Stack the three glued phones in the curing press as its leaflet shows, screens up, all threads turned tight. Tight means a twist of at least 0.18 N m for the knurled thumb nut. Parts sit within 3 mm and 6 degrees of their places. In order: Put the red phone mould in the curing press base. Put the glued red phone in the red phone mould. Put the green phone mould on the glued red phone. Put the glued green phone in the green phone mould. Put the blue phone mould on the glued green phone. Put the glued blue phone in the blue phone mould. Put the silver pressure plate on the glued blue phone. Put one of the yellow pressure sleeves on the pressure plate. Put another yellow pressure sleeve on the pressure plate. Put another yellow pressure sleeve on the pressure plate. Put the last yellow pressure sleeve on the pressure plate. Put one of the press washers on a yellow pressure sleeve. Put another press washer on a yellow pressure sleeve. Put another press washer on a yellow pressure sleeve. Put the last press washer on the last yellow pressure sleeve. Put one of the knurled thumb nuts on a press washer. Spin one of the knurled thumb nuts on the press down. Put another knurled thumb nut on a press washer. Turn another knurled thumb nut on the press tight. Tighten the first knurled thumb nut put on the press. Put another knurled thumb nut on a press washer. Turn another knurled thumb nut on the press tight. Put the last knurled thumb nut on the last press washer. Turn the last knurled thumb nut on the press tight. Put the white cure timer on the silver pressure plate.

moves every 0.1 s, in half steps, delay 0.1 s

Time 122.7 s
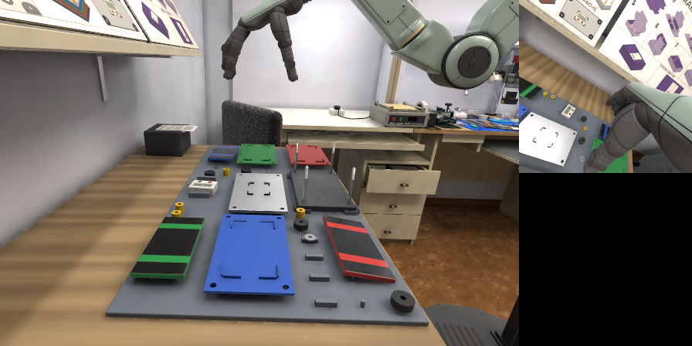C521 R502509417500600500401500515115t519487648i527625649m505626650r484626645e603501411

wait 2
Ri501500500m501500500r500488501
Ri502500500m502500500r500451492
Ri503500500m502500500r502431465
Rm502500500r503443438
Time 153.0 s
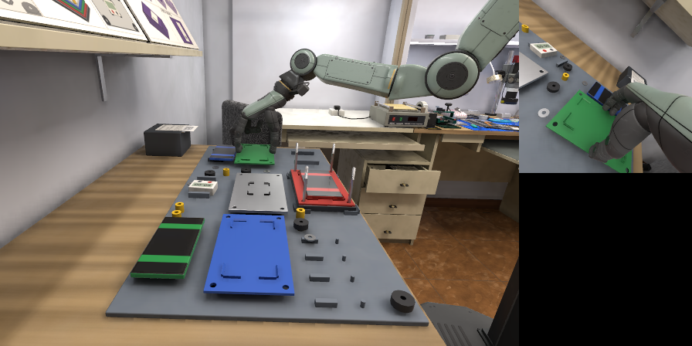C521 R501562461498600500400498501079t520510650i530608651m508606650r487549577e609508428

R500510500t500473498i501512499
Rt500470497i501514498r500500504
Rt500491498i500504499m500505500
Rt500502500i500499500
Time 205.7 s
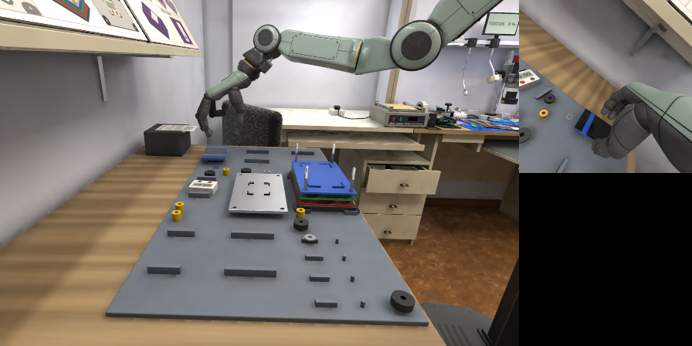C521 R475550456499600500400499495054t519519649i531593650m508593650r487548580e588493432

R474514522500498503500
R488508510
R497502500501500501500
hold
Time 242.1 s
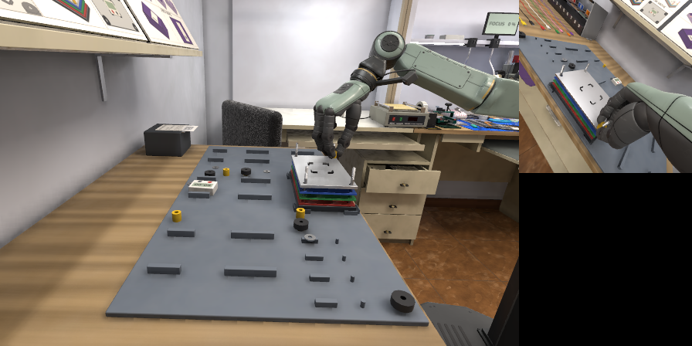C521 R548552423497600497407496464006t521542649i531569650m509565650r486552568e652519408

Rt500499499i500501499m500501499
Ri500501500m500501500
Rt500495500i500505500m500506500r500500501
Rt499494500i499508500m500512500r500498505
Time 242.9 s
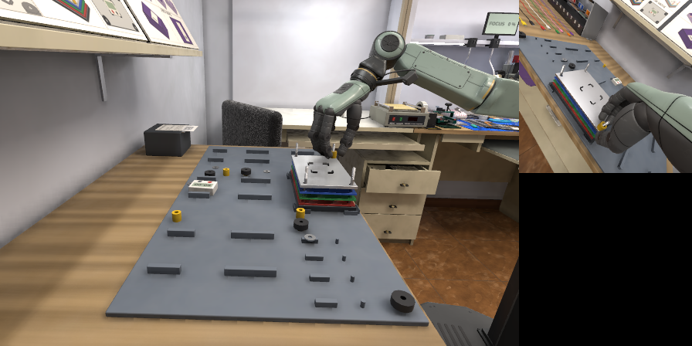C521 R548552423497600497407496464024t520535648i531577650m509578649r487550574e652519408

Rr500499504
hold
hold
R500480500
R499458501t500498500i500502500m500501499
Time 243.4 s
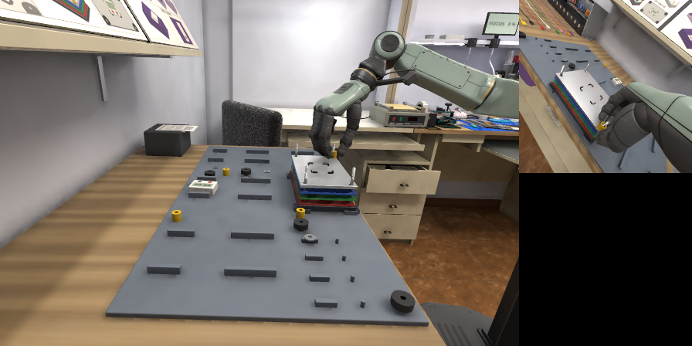C521 R548552423497600497407496464022t520536648i531577650m509577650r487548580e652519408

R494450497
R484454488m500501500
R459466473
R438480458
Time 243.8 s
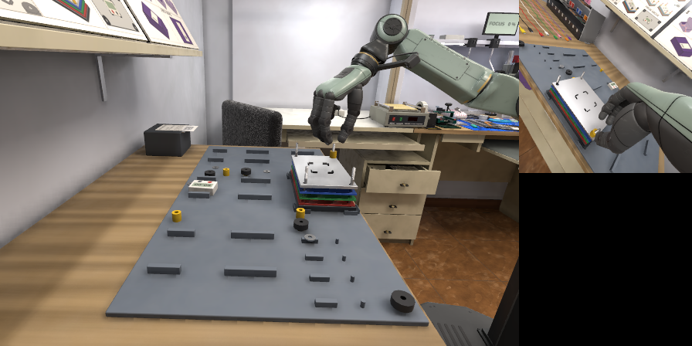C521 R547543423497600497407496464025t519534648i531578650m509578649r487549580e648519409

R422492446501500499500
R412500439
R407508438
R407512438
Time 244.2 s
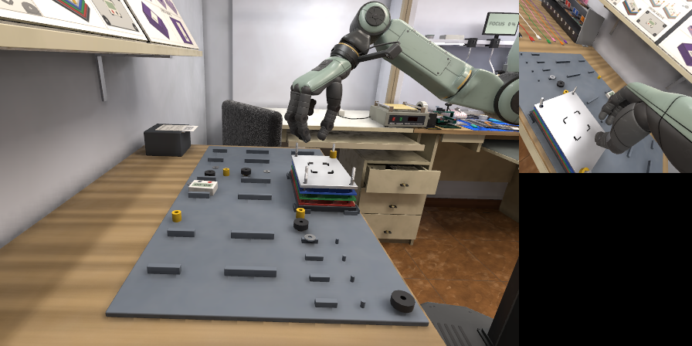C521 R530540411498600498407498464025t519534648i531578650m509578650r487549580e634517412

R410514438500500500500
R410518438
R409520439
R409520439501502501500
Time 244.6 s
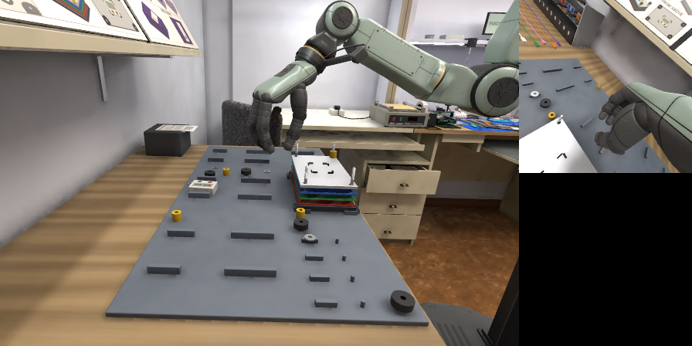C521 R510543397500600499407499463025t519534648i531578650m509578650r487549580e618513410

R410520438
R413522441
R416524443
R420522447500500503500
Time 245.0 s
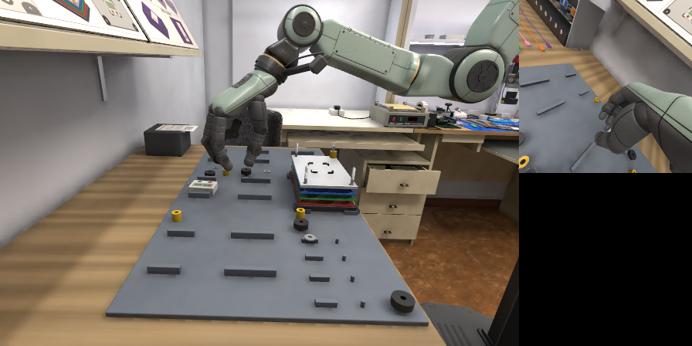C521 R490548383500600499407500464025t519534648i531578650m509578650r487549580e601506405

R428520451
R433520457501500501500
R442518462
R457514470
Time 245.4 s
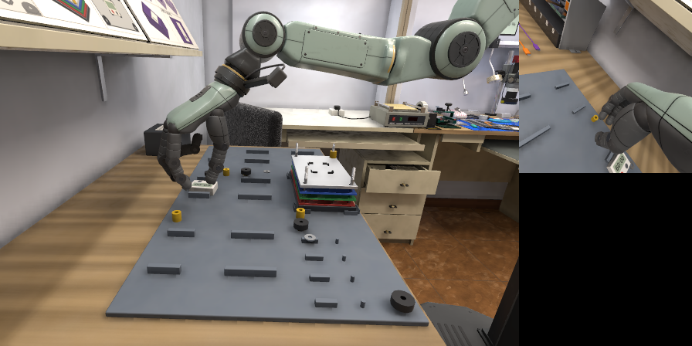C521 R474552372501600500407501464025t519534648i531579650m509578650r487549580e585494399

R473512483
R489506495
hold
hold
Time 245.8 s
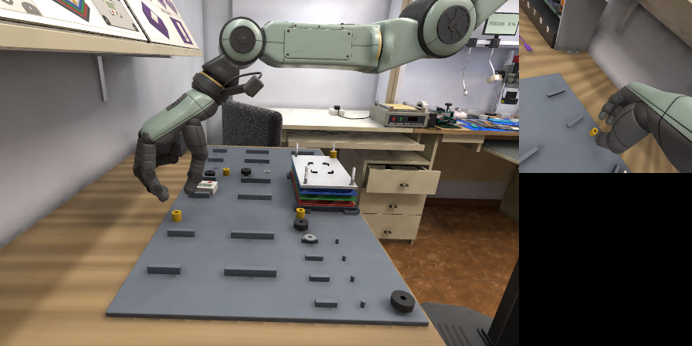C521 R467554367501600500407501464025t519534648i531579650m509578650r487549580e578487396

hold
hold
hold
R497500500
hold
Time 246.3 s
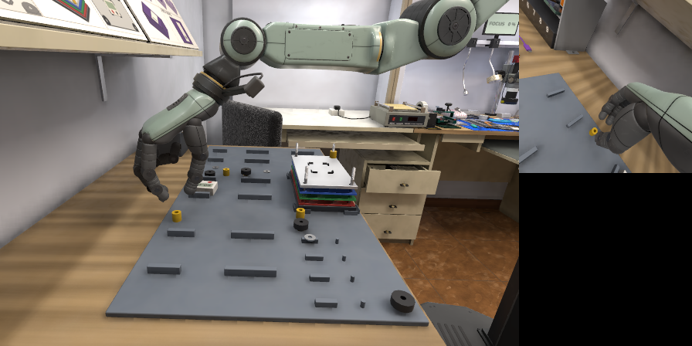C521 R467555368500600500407500464025t519534648i531579650m509578650r487549580e578487397

hold
hold
R503516500
R503530500
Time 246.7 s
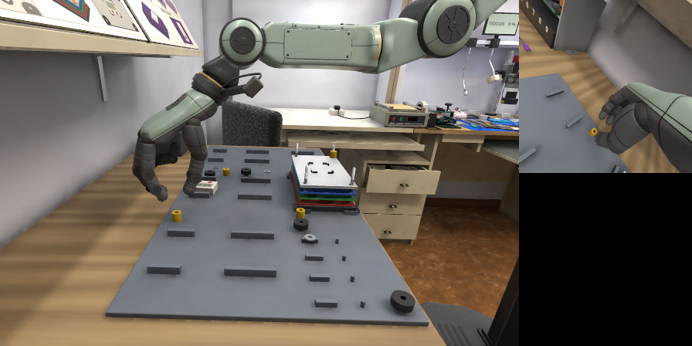C521 R467555368500600500407500464025t519534648i531579650m509578650r487549580e578487397

R503534500
R500530500
R500526500
R500522500
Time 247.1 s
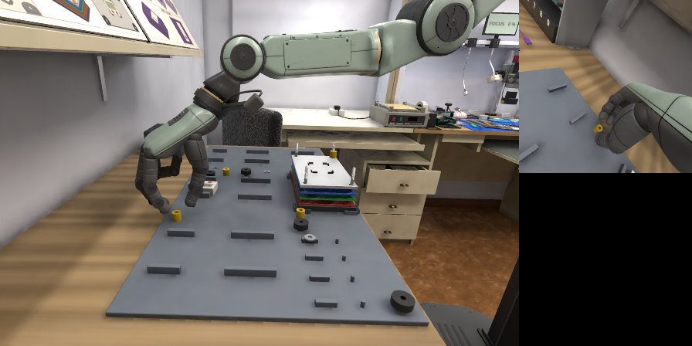C521 R467561368500600500407500464025t519534648i531579650m509578650r487549580e577486396

R500518500
R500512500
R500506500
hold
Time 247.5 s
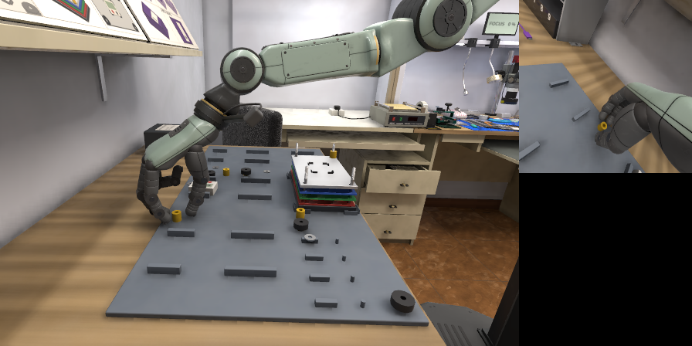C521 R467565368500600500407500464025t519534648i531579650m509578650r487549580e575484396

hold
Rt500501500i500499500m500498500
Rt500505500i500496500m500495500
Rm500495500
Rt500504500i500496500m500495500
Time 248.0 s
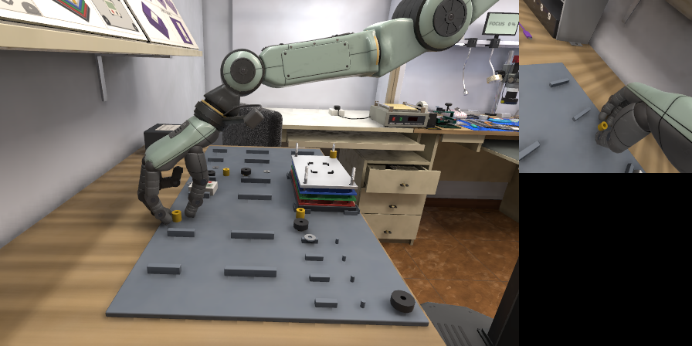C521 R467566368500600500407500464022t520536648i531577650m509576650r487549580e575484396

Rt500503500i500496500m500495500
Rt500503500i500496500m500495500
Rt500504500i500496500m500494500
Rt500504500i500496500m500494500
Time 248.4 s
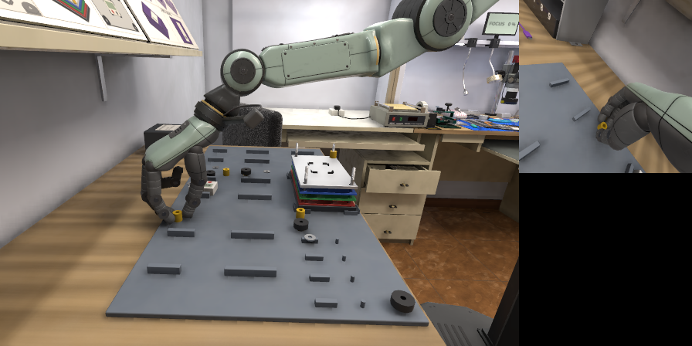C521 R467566368500600500407500464010t520541648i531571650m509569650r487549580e575484396

Rt500499500i500496500m500499499
Ri500495500
Rt500503499i499500500m499497499
Rt500510498i499499499m499495499r500500499
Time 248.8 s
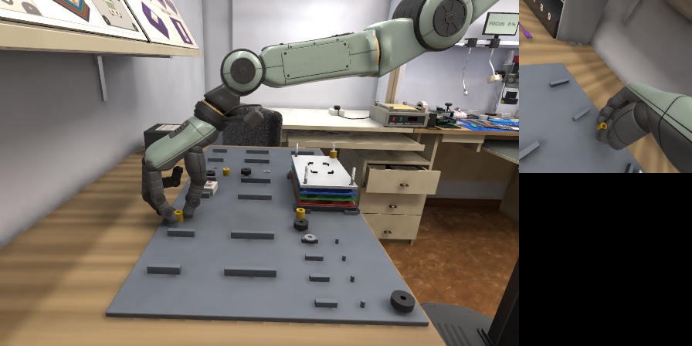C521 R467566368500600500407500464008t520540649i531567650m509567650r487549580e575484396

Rt501514496i499497498m499493498r500500496
Ri499495498
Rt500511497r500500496
Ri499494498r500500497
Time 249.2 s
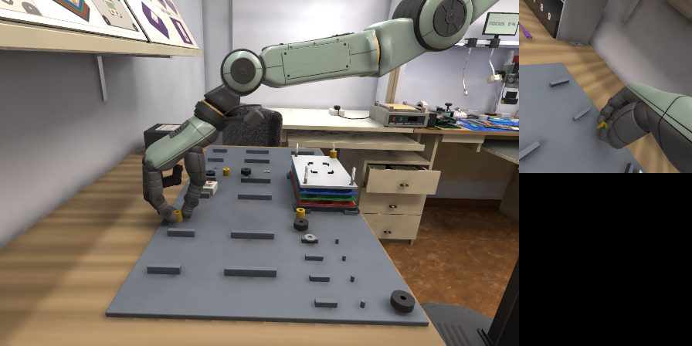C521 R467566368500600500407500464005t520543648i531568650m508565650r487549576e575484396

Rr500500497
Rr500501497
hold
Ri499495498r500501497
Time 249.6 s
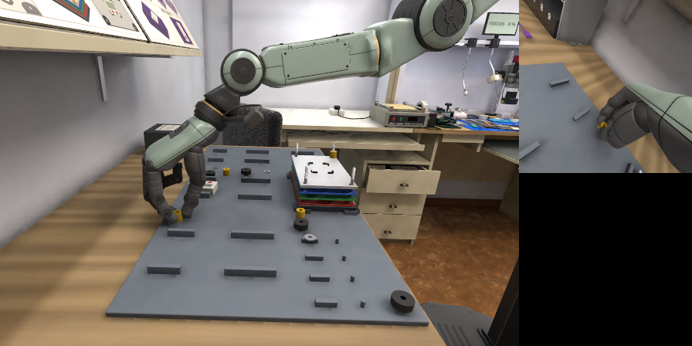C521 R467566368500600500407500464005t520543649i531568650m508565650r487549572e575484396

hold
R500498500r500501497
R503486500
R507472501
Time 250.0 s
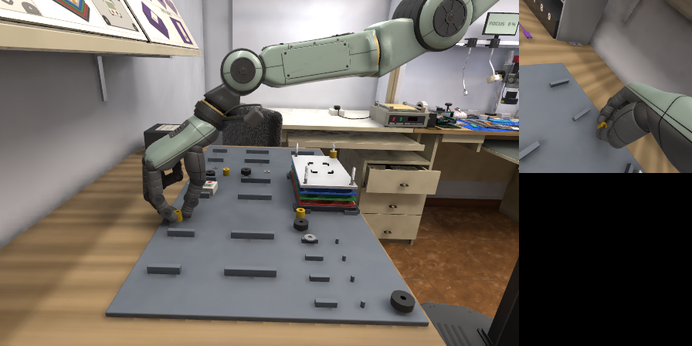C521 R467565368500600500407500464005t520543649i531568649m508565650r486550569e575484396

R519462504500498500500
R530456506500496500500t499512496m500494497r500501499
R541456509500496500500t500514496i498494498m500493497
R553460508499494499500t500515495i498493498m500492496
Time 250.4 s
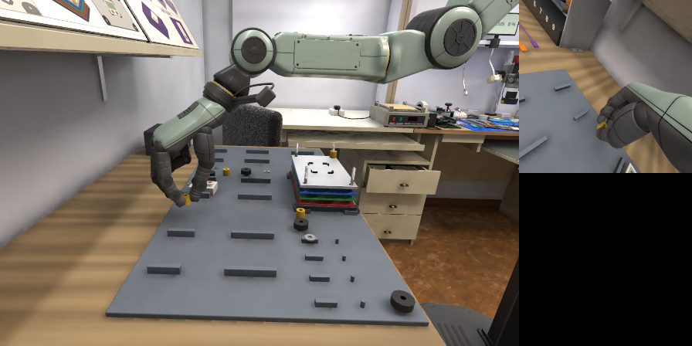C521 R472556369499600500407499462005t520543649i531568649m508565650r486551567e582492397

R560464509499494499500
R568464512500494500500
R577466514500492500500
R588468517499492499500
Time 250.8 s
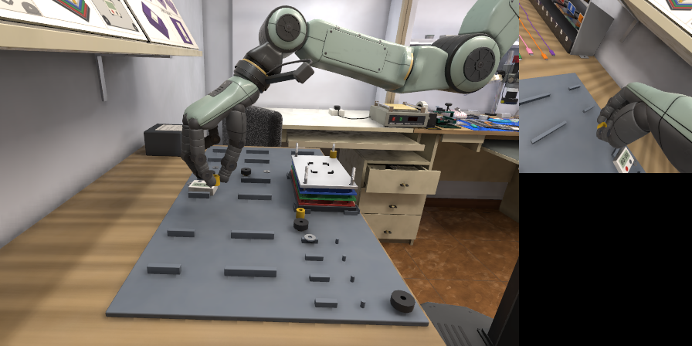C521 R484549370499600500409499459005t520543649i531568650m509565650r486552567e595502400

R597470517499490499500
R604474518499490499500
R605478516499490499500
R607482518499490499500
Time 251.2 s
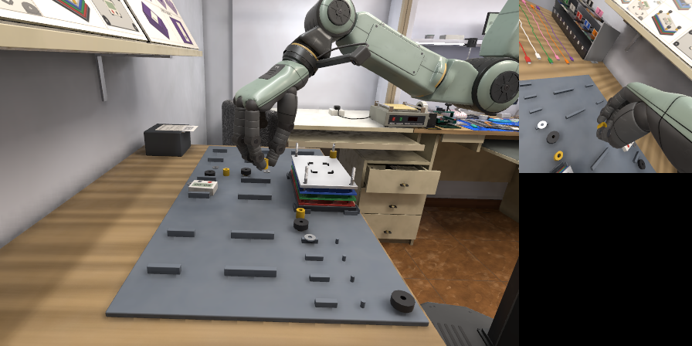C521 R508542375497600499412497452005t520543649i531568650m509565650r486552567e612511403

R605486519499490499500
R604490518499488499500
R601496518500488497500
R591502517500492497500
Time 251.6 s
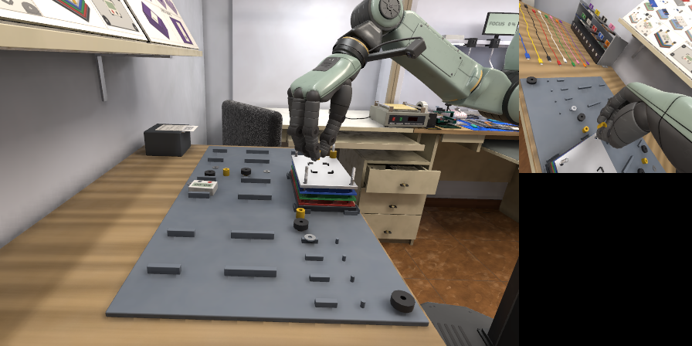C521 R531538379497600497416496445005t520543649i531568650m509565650r486552567e631517407

R575508513499494499500
R555514508499494499500
R536520506
R519518504500498497500
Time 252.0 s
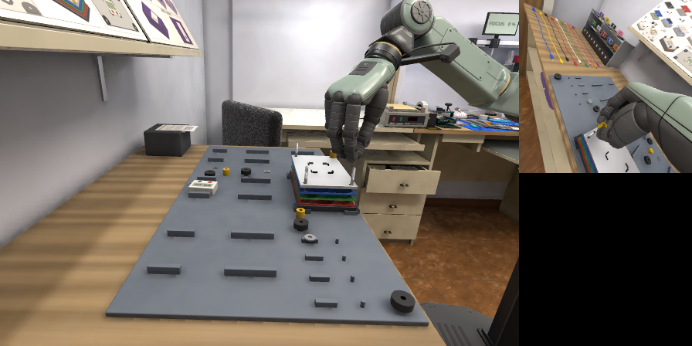C521 R546540381496600497419495442005t520543649i531568650m509565650r486552567e647519408

hold
R500502500
hold
hold
hold
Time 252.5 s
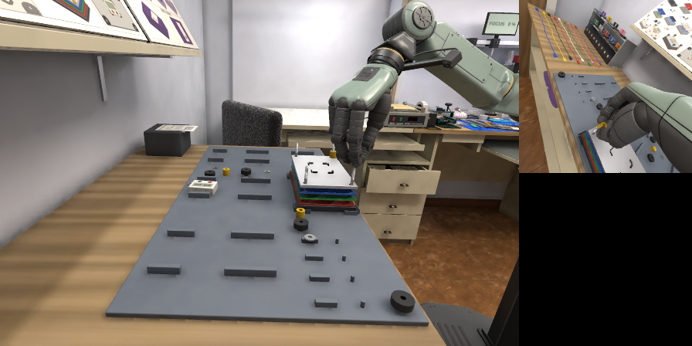C521 R547542382498600497419496441005t520543649i531568650m509565650r486552567e650519408

R499502499
R499504499
R500508500
R500510500
R500510500
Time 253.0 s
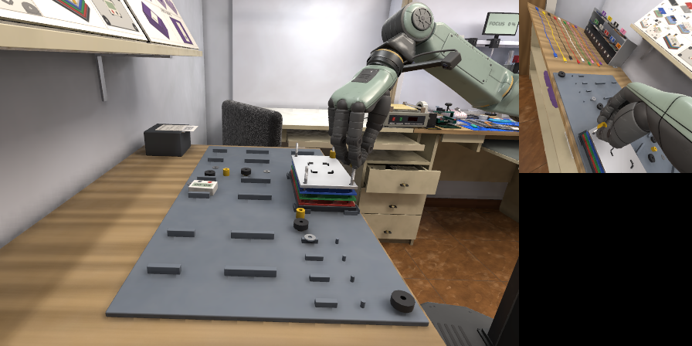C521 R547543382498600497419496441005t520543649i531568650m509565650r486552567e650519408

R500510500
R500510500t499514495m499493497
R500510500
R500510500
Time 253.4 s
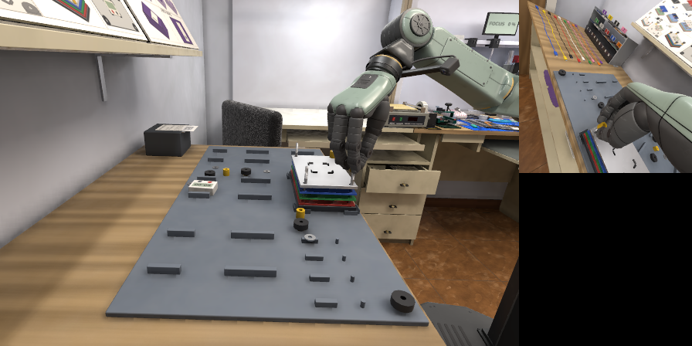C521 R547545382498600497419496441005t520543648i531568650m508565650r486552567e651519408

R500510500
R501510501
R501510501
R500510500
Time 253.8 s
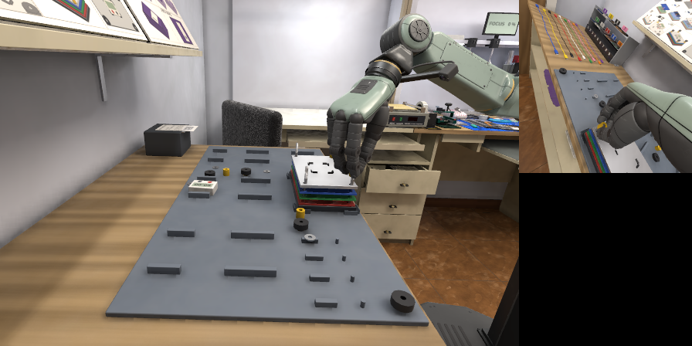C521 R547548382498600497419496441004t519544648i531568650m508566650r486552567e652519408

R500510500
R500510500
R500512500
R500512500
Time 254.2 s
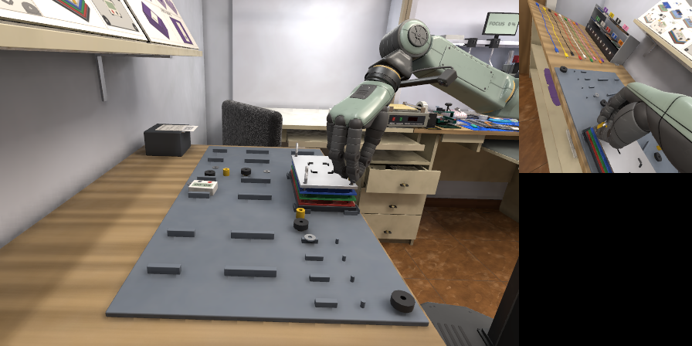C521 R547550382498600497419496441004t519544648i531568650m508566650r486552567e652519408

hold
R500502500
hold
hold
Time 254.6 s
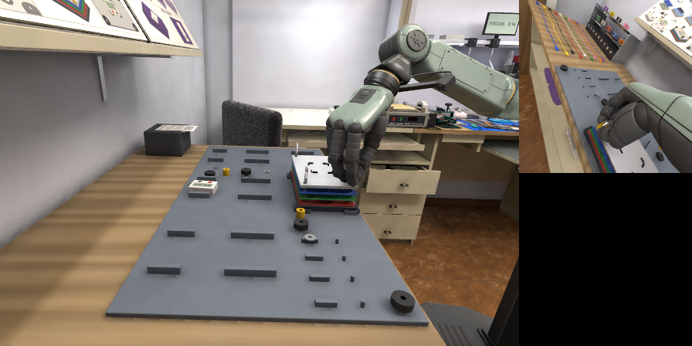C521 R547552381498600497419496441004t519544648i531568650m508566650r486552567e653519408

Rt499510497i499494498m500494497
Rt500503499i500498499m500498499
Rt500499500i500501500m500501500
hold
Ri500501500m500501500
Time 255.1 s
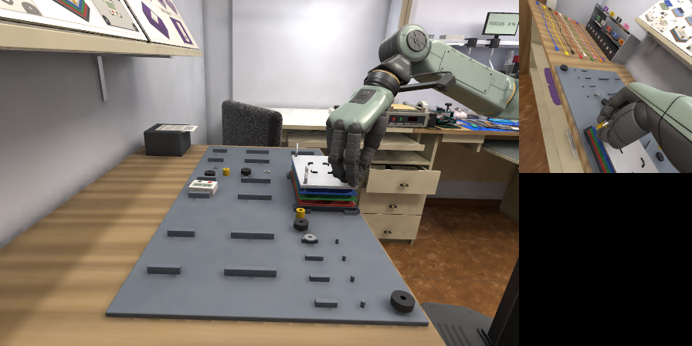C521 R547552381498600497419496441007t520542649i531569650m508567651r486552567e653519408

Rt500499500i500501500m500501500
Rt500497500i500503500m500503500
Rt500493500i499507500m500509500r500499504
Ri500507500m500510499r500499506
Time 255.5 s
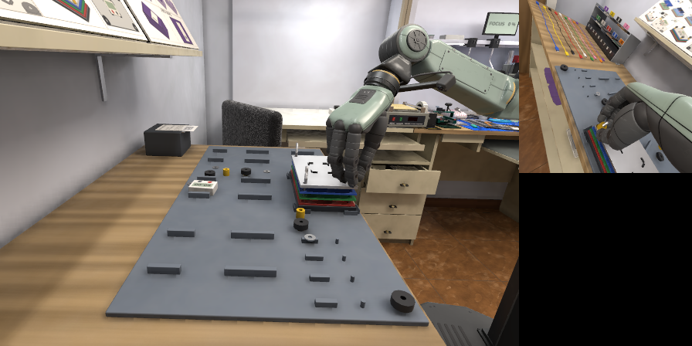C521 R547552381498600497419496441012t519540649i531572650m508569651r486552567e653519408

Rt500497500i500504500m500506499r500499506
Rr500499506
Rr500499506
Rr500498505
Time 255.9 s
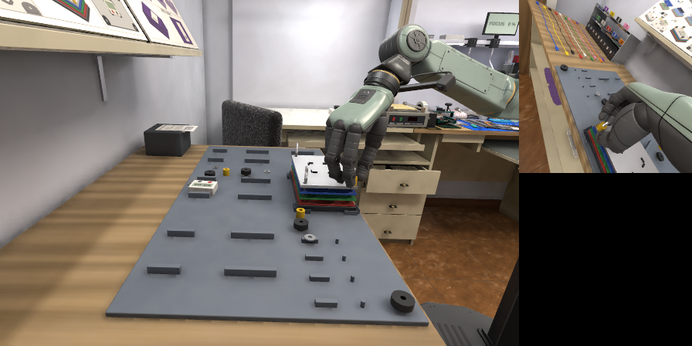C521 R547552381498600497419496441023t519535649i531577650m508577650r487550576e653519408

Rr500499503
hold
hold
R493486504500504500500
R483472512501510499500
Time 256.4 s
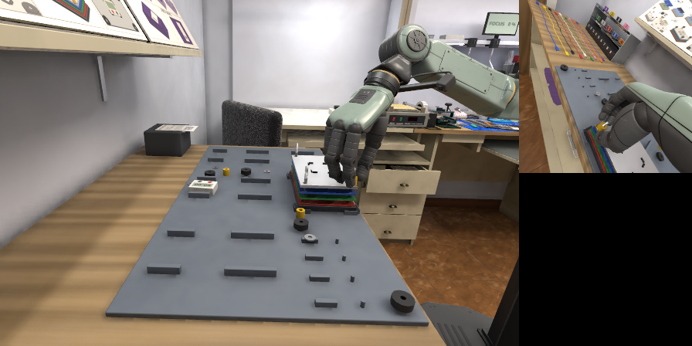C521 R547552381498600497419496441023t519535649i531577650m508577650r487548579e653519408

R464472524501520499500
R449480534501528499500t500499500i500501500m500501500
R442488539500534500500
R440494540501536501500
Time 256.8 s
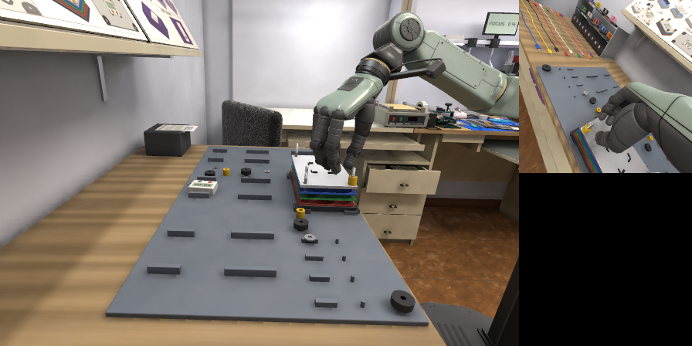C521 R542547385498600497413497450023t520535649i531577650m508577650r487548579e646519408

R440498540503536500500
R440502540501534499500
R442506539500534500500
R442506539501536501500
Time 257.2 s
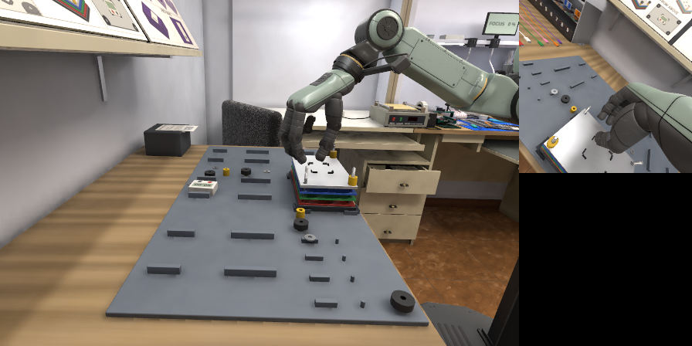C521 R527546395499600498402498478025t519534649i531578650m508578650r487548579e637518408

R440508540503536500500
R439508539503536500500
R440510537503536500500
R442510539503534500500
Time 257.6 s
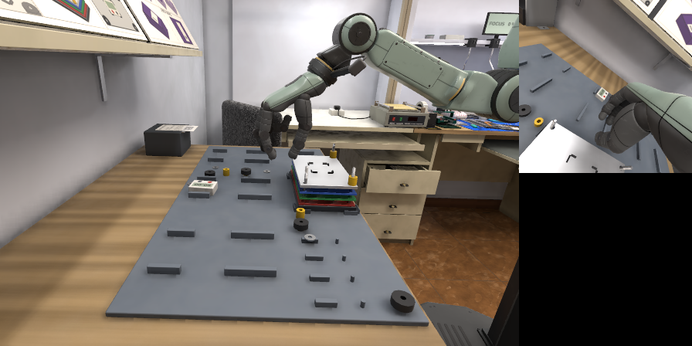C521 R513547404499600499400499506025t519534649i531578650m508578650r487548579e627516408

R440512540501534501500
R440512540501536501500
R442514539501536499500
R440514537501534499500
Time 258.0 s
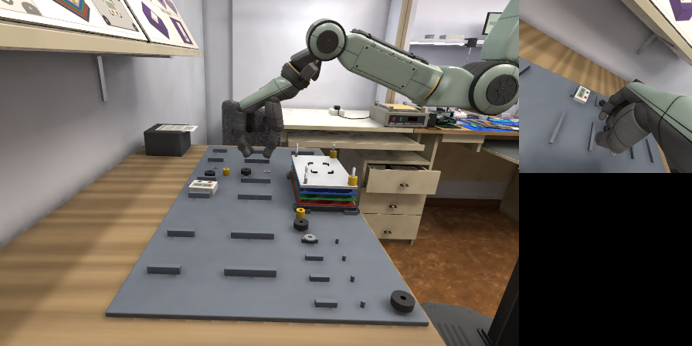C521 R500550413499600500405500532025t519534649i531578650m508578650r487549580e614512408

R440514537501534501500
R445514536501532501500
R456512530500526500500
R470508521501518501500
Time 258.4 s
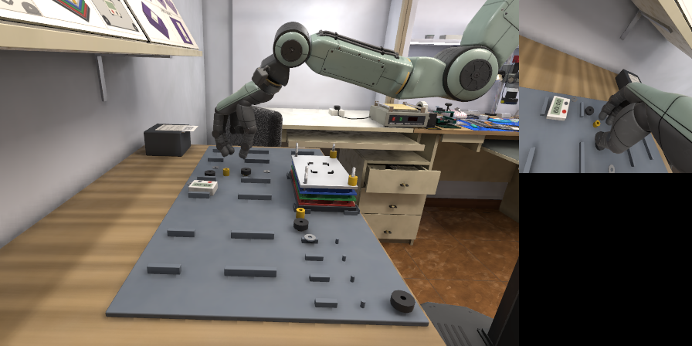C521 R487553421500600500417500555025t519534649i531578650m508578650r487549580e600505408

R485506510501510501500
hold
hold
hold
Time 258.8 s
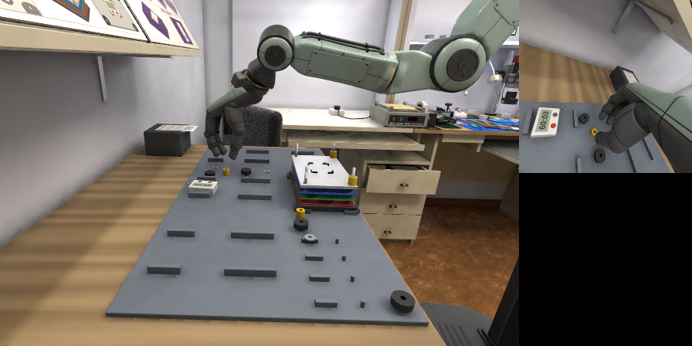C521 R483554424500600500422500563025t519534649i531578650m508578650r487549580e595502408

hold
hold
R501516499
R501530499
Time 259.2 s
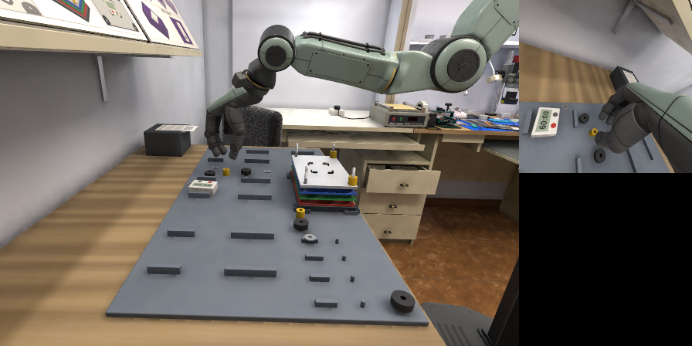C521 R483554424500600500422500563025t519534649i531578650m508578650r487549580e595502408

R501534499
R501530501
R501526501
R500522500
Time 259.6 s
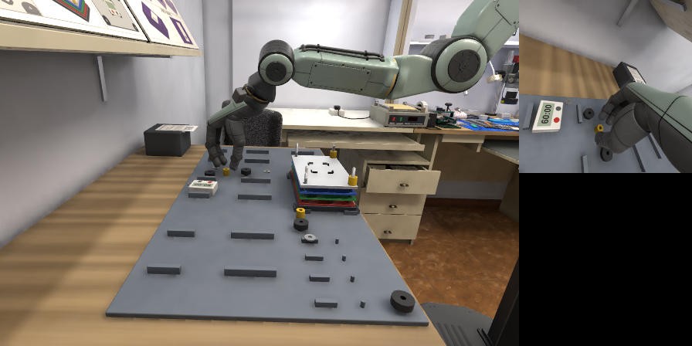C521 R483562424500600500422500563025t519534649i531578650m508578650r487549580e596502408

R500518500
R500514500
hold
hold
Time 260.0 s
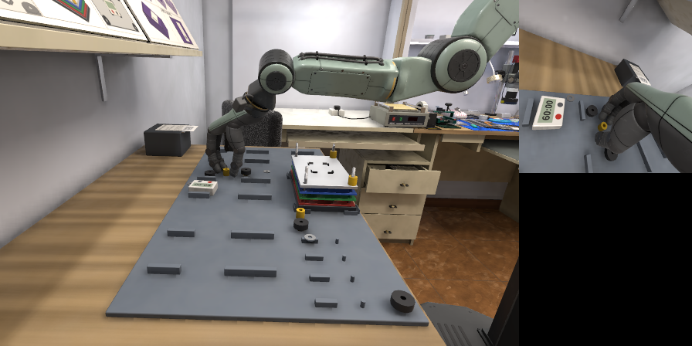C521 R483566424500600500422500563025t519534649i531578650m508578650r487549580e595502408

hold
Rt500503500i500496500m500497500
Rt500505500i500495500m500495500
Ri500495500
Rt500504500i500494500m500495500
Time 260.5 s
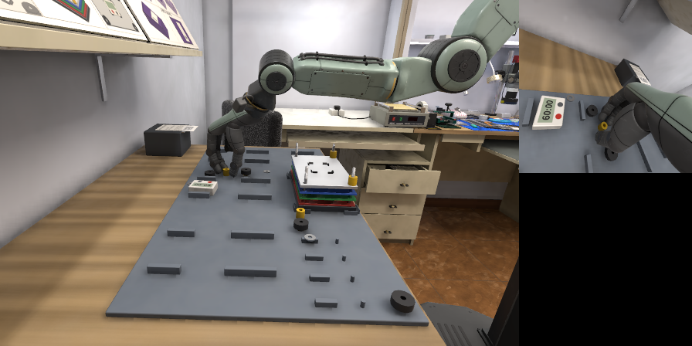C521 R483566424500600500422500563019t520537649i531575650m508575650r487549580e596502408

Rt500504500i500495500m500495500
Rt500504500i500494500m500495500
Rt500504500i500494500m500495500
Rt500499500i500494500m500499500
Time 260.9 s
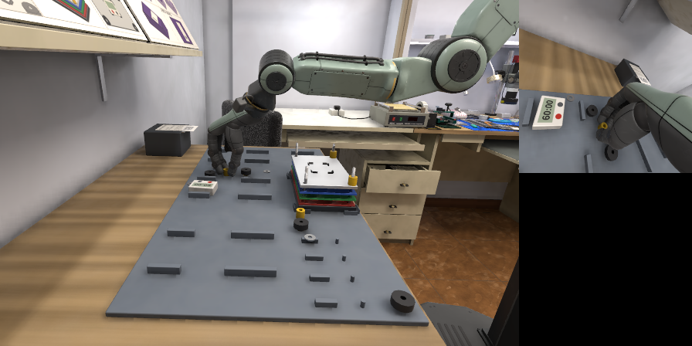C521 R483566424500600500422500563010t520541649i531569650m508570650r487549580e596502408

Rt500506499i499498499m500498499
Rt501512496i499497497m499496497r500500497
Rt501513496i499497498r500500496
Rt501510496
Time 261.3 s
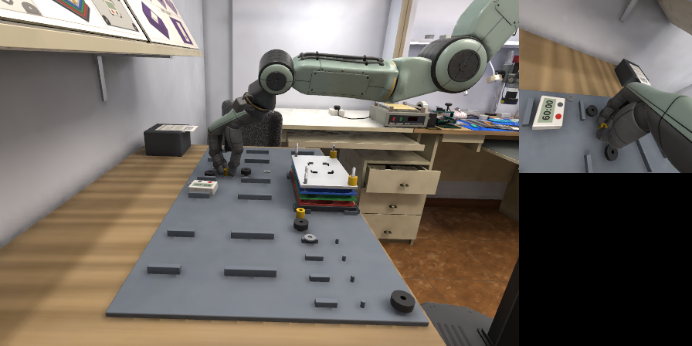C521 R483565424500600500422500563006t520542649i531566650m508568650r487549579e596502408

Rt501510497i498493498m500494498r500500497
R500500500r500500497
Rr500500497
Rt501511497r500501497
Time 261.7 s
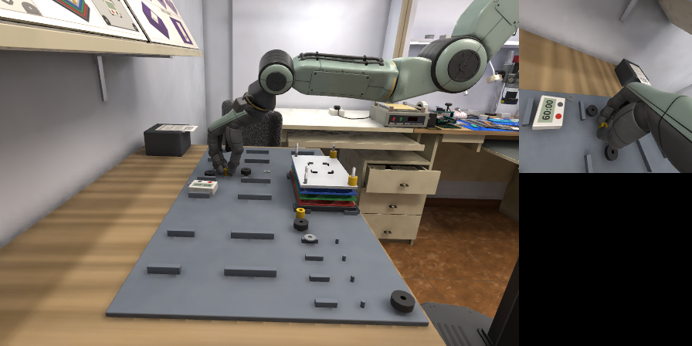C521 R483566424500600500422500563005t520543648i531566650m508568649r487549574e596502408

hold
Rt501512497r500501497
Rr500501497
R503494500t501512496
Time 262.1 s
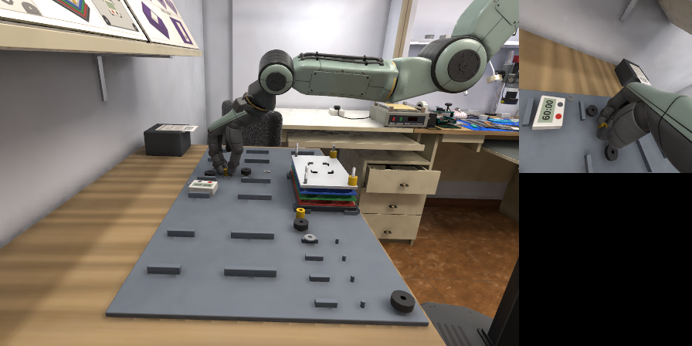C521 R483566424500600500422500563005t520543648i530566650m508567649r487550571e595502408

R504482501t501513496r500501498
R511468500i499493498r500501499
R525456499i499492497m500494497
R544450497t501514495m500493497
